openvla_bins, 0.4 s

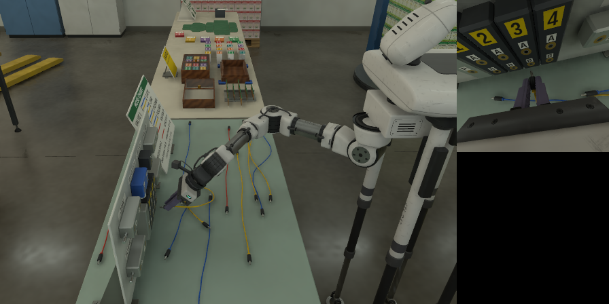R -203 180 1280, -70 62 35, -5 -53 85, 12. Base. Camera 939, 1 -85 -53

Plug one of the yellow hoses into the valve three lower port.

116 127 128 127 126 132 0 128 128 128
